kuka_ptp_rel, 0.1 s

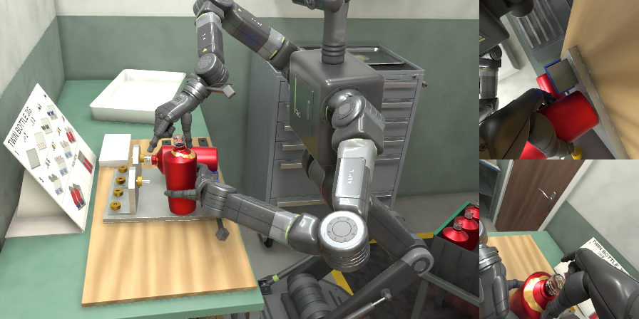R joints 129 12 -115 110 64 -48 88, 468 88 218, 17 10 -98, 86 46 20, 73, tips 15 -14 122, 16 105 124, 6 44 74, -10 41 66, -22 39 59. L joints 45 58 -59 114 129 -32 -152, 445 81 94, 73 -62 -28, 66 75 4, 67, tips 15 -1 124, 20 -83 126, 4 -83 125, -13 -83 121, -28 -88 109. Torso joints 249. Base. Camera 554 1194 762, -21 -86 -46, -98 21 5

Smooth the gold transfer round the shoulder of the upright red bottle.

R: PTP_REL {A1 0.17, A2 0.05, A3 0.10, A4 -0.05, A5 0.32, A6 0.00, A7 -0.25}
R: GRIP(70.4)
L: GRIP(52.7)
